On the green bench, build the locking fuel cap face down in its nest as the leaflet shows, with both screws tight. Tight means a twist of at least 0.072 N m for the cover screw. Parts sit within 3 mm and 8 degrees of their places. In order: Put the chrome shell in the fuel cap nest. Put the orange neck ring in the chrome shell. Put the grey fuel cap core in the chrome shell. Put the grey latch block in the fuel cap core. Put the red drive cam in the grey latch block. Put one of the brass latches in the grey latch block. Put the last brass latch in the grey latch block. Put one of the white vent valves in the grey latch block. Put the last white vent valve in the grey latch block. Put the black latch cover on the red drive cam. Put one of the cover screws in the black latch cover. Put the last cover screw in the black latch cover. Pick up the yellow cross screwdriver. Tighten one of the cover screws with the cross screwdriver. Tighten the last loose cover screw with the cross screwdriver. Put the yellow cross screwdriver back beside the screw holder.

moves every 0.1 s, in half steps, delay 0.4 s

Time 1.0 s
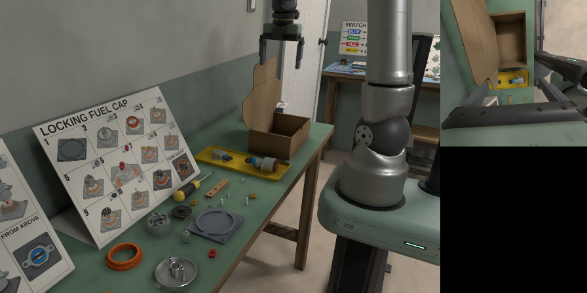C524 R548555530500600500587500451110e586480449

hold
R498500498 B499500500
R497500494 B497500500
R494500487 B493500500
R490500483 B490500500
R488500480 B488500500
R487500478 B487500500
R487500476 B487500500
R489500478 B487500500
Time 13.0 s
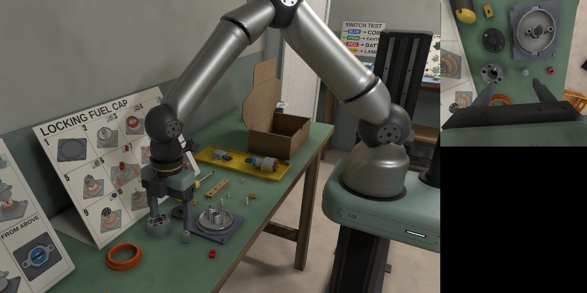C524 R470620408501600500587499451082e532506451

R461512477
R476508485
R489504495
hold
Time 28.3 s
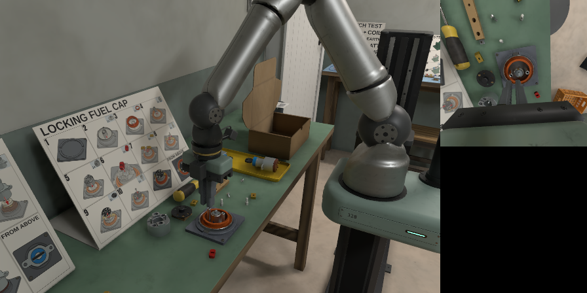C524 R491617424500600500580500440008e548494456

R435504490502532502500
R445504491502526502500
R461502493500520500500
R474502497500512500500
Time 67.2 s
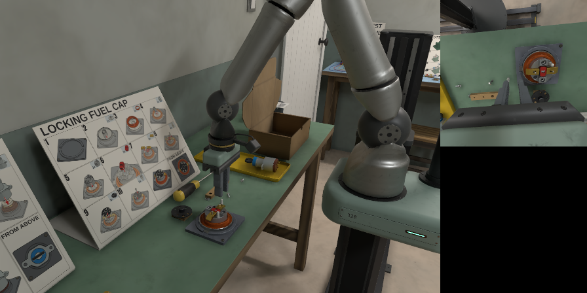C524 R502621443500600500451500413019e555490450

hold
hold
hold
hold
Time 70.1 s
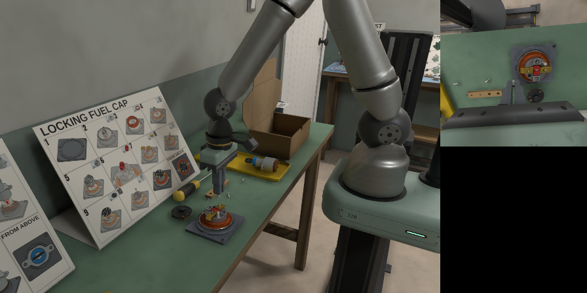C524 R499617438500600500452500412004e556489448

hold
hold
hold
hold
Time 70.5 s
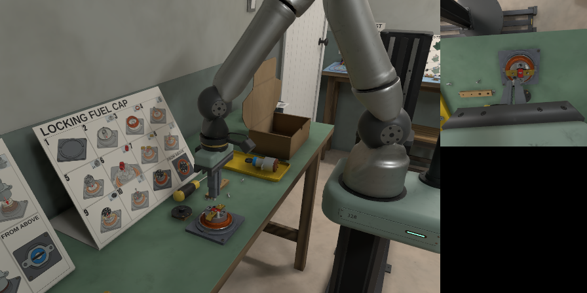C524 R497615430500600501453500411004e556489445

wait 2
R498506500
R498510498
R500514498
R502514500
R500518500
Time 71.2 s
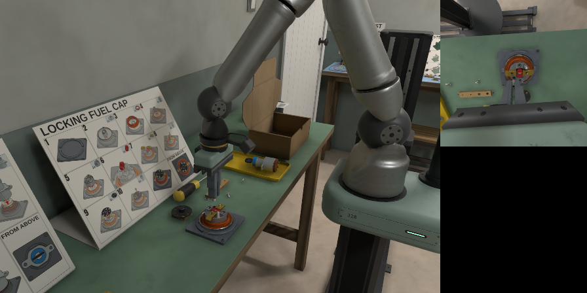C524 R497615430500600500453500411004e556489445

R500520500
R500518500
R500512500
R500506500
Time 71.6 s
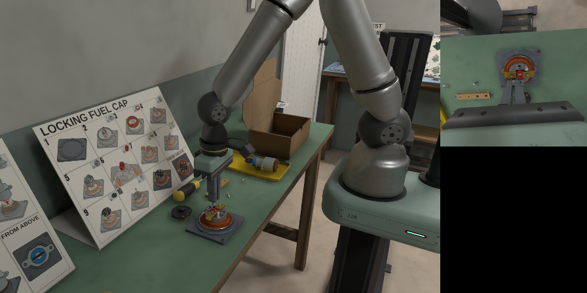C524 R497618430500600500453500412004e554490445

hold
hold
R500502500500500500510
R500502500500500500506
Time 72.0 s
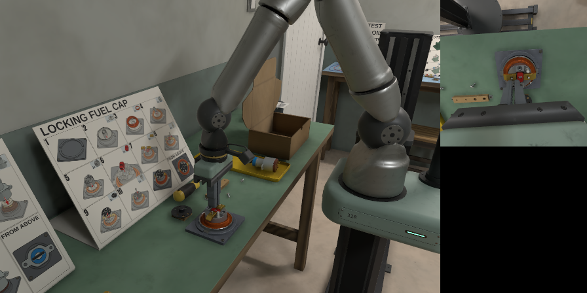C524 R497622430500600500453500411004e551492444

hold
hold
R500494500
R500480500500502500500
R496470501500508500500e519490508
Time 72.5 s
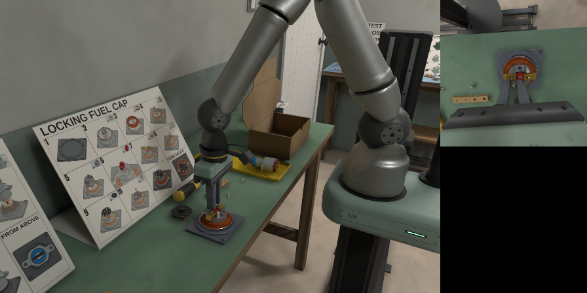C524 R497622430500600500453500411011e551492444

R490468503500516500500e515492506
R481480506500532500500
R473498505500550500500
R465510508500560500500
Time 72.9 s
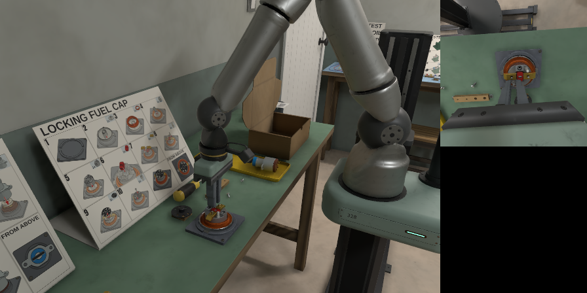C524 R497620430500600500453500412010e552491444

R463514509500562500500
R465516508500562500520
R463518507500562500500
R465518508500562500500
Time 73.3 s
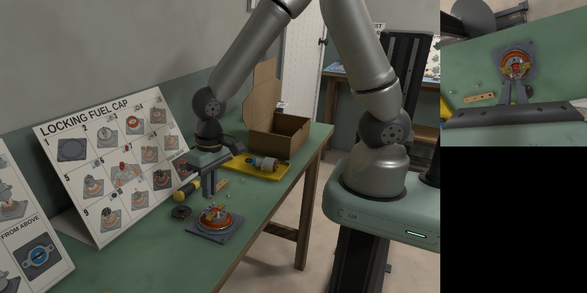C524 R494616431500600500437500422010e553490444

R465518510500562500500e471520492
R469516508500554502500
R473514509500546502500
R479510503500534500500
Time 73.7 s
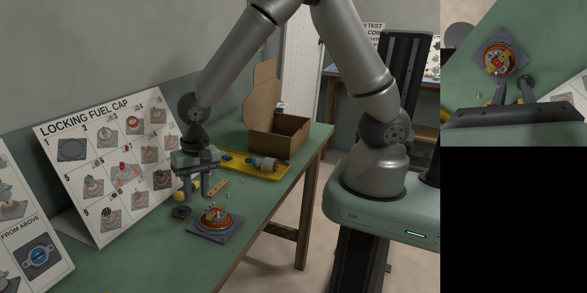C524 R486619432500600500409500459030e546495441

R488506502500522500500
R494502501500512502500
hold
hold
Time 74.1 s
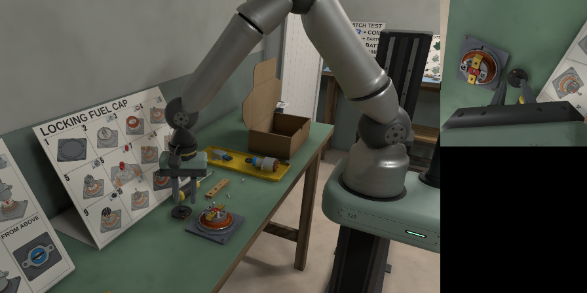C524 R478623434500600500400500506030e540499438

hold
hold
hold
hold
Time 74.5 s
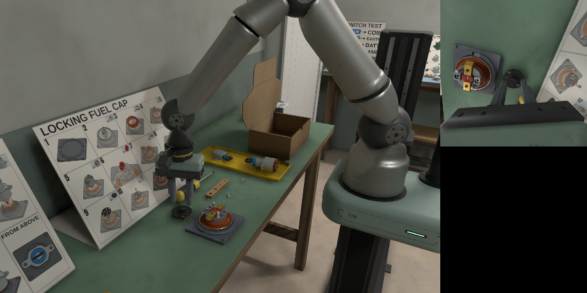C524 R476624435500600500401500517030e539500437

hold
R500514500
R498526500
R498528500
R500520500
R502512500
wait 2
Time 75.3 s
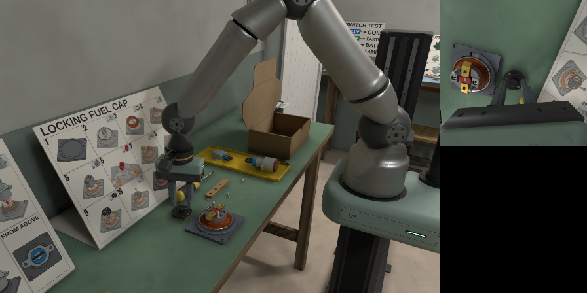C524 R476626435500600500401500517030e537501437

R498498500500500500476
hold
R500500500
hold
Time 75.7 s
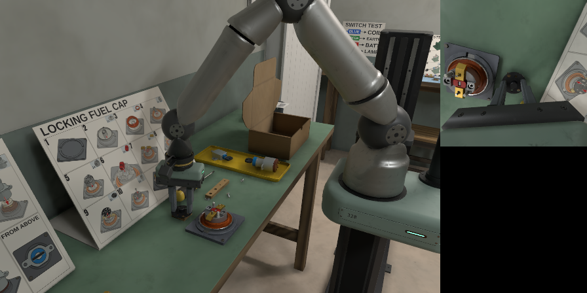C524 R476629435500600500401500517030e536503437

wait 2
R502486498
R506472497
R524458489
R543450481
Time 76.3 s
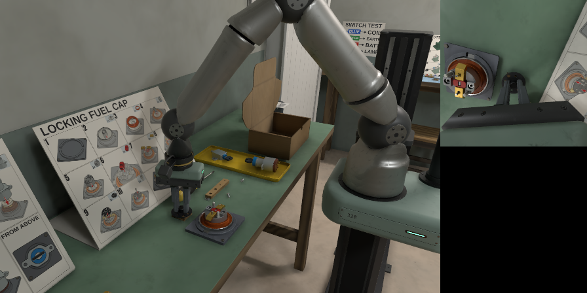C524 R476629435500600500401500517015e536503437

R562450473
R570462470500502498500
R566480472
R555496477500502500500
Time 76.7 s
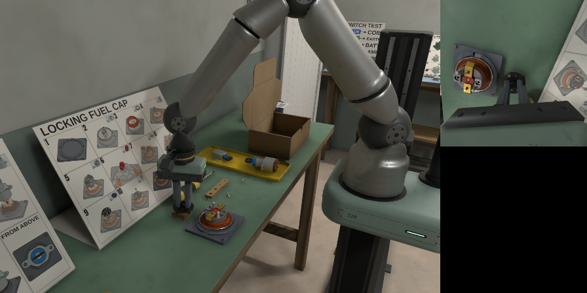C524 R478624434500600500401500517015e540499437

R538504483
R524506489
R511504495
hold
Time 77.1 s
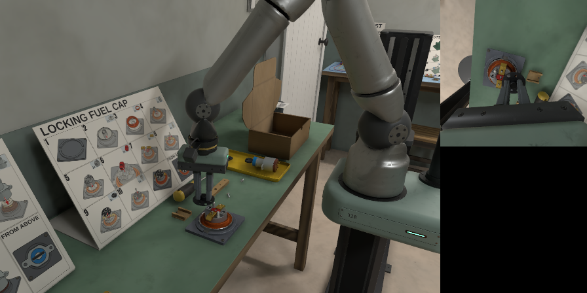C524 R492616428500600500402500518015e553491434

hold
hold
hold
hold
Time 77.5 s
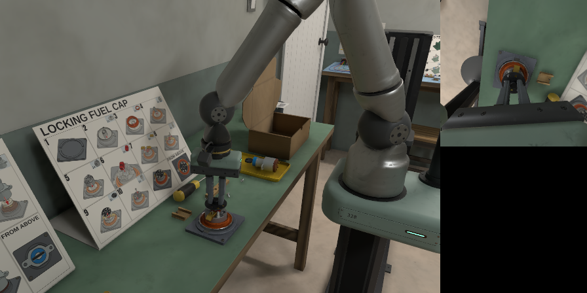C524 R498617425499600500402499518015e557489433

hold
R500506500
R500512500500498500500
R500514500e487506504
R500514500e487506504
R500512500
R500510500
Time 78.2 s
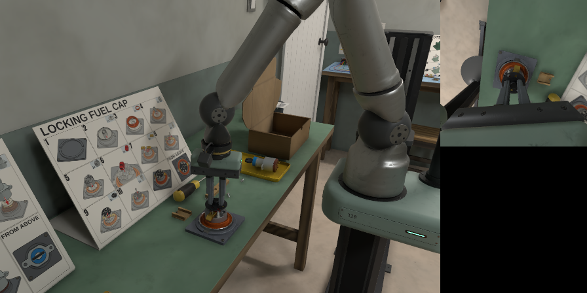C524 R498617425499600500402499518015e556489433

R500506500
hold
hold
R500502500500500500510
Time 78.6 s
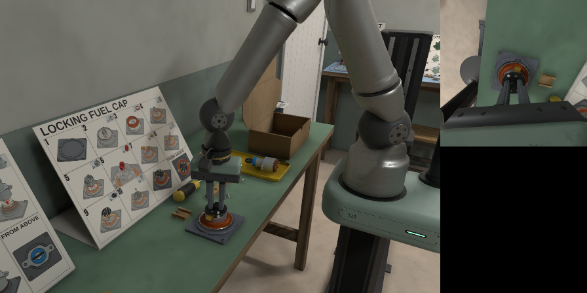C524 R498620425500600500402500517015e554490434

R500502500500500500505
hold
hold
R500492500
R500478502
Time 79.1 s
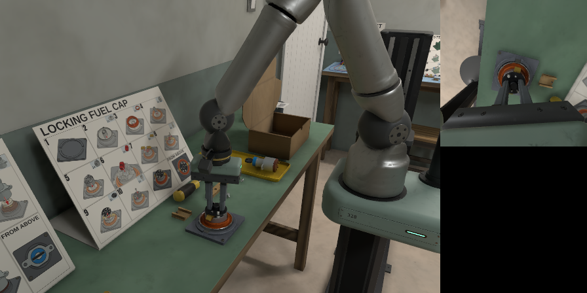C524 R498621425500600500402500517023e553491434

R501470506494498499500
R504474517486494500500
R508488533472492499500
R512508546458488499500e489504569
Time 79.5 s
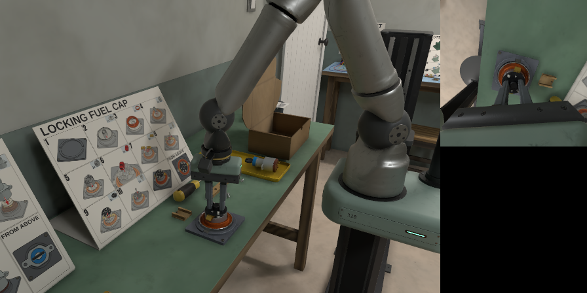C524 R498620425500600500402500517020e554490434

R515522558450484500500e473516573
R516526564443482501500e456532591
R516524568439480501503
R517522571437480502500
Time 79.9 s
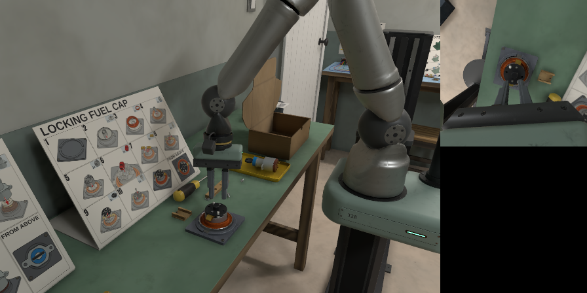C524 R500616430501599484401503513020e557488441

R518520567441482503500
R517518561450486500500
R512514546462488499500
R508508529474490501500
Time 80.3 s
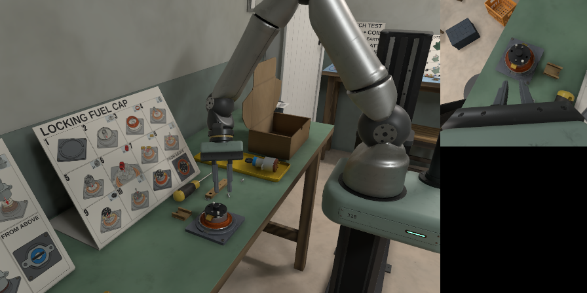C524 R503621444505583445400504497023e549494461

R506504517486494500500
R503502506494498499500
hold
R500500500
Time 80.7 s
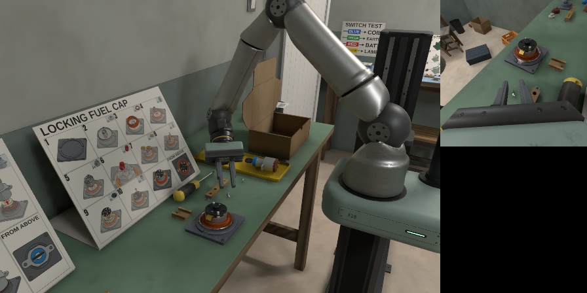C524 R506624455511562422401501487023e541509483

hold
hold
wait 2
R500508500510498501497
R500516500520496504500
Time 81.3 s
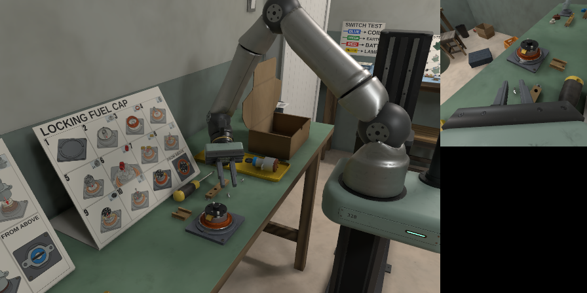C524 R507625458513556418401500484023e540513487

R500522500526496505497
R500524504524496503500
R500522502516496502500
R500520500
R500512500
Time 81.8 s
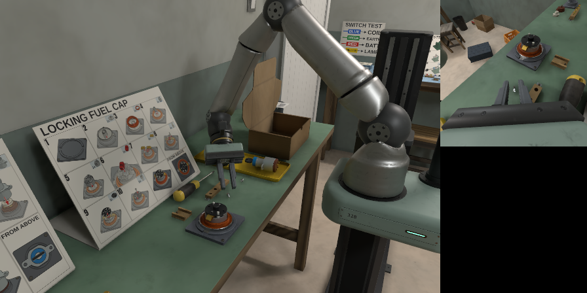C524 R507627458513564424402500482017e540511484

hold
hold
R500502500500500500497
hold
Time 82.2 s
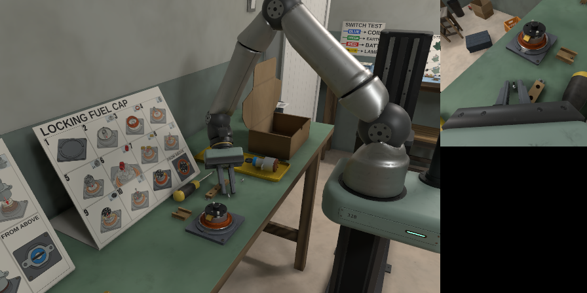C524 R507631458514571431402500480017e539510481

R500502500500500500497
hold
R500502500500500500497
hold
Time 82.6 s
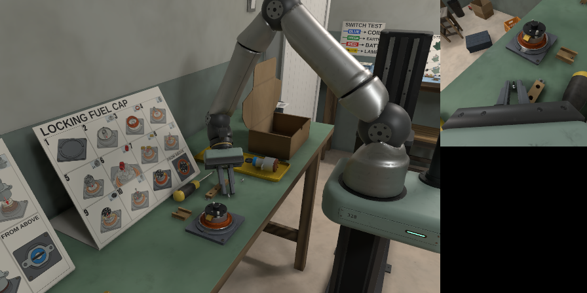C524 R507631458514571431402500480014e538510481

hold
hold
R500488500
R500472500502500500500
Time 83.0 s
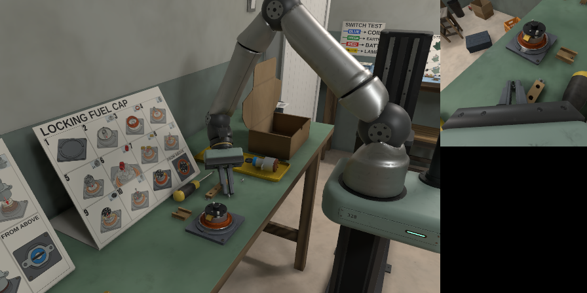C524 R507631458514571431402500480008e538511481

R501462492507494505500
R502460484515486510500
R502470470526476517500e537448446
R501484460535468525500
R499488456539464529500
